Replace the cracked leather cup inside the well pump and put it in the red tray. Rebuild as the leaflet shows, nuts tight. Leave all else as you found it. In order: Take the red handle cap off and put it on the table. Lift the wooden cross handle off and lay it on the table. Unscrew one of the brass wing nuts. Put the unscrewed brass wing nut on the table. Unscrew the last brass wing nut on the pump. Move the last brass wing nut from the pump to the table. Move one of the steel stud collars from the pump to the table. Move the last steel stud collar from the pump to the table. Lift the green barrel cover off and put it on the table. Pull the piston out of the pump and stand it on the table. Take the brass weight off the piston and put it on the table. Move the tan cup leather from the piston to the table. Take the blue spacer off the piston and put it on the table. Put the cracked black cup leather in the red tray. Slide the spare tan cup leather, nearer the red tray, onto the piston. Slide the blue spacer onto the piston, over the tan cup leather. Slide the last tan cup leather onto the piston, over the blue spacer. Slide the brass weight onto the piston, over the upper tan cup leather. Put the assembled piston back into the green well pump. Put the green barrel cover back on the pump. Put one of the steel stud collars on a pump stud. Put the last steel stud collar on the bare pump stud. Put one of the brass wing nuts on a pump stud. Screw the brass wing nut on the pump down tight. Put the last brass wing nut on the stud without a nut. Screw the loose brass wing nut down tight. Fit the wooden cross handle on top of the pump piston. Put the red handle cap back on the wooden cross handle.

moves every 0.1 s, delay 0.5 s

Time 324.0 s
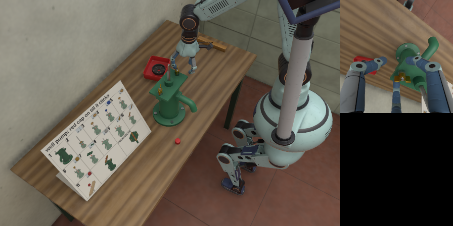C553 R520728489499600501447500415060t500468647i528516647m457525648e595620478

hold
hold
R506501500499501496500t500496500i503502500m537477482
R502501501499501495500t500489500i510506500m531480485
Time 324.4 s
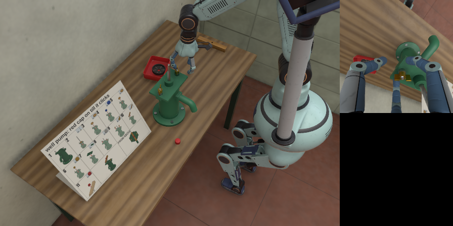C553 R519728489498600501447500415056t500468647i528516647m463522648e594620478

R498500501m529481486
R497496501m526483487
R498489501m522484489
R499481502m519487490
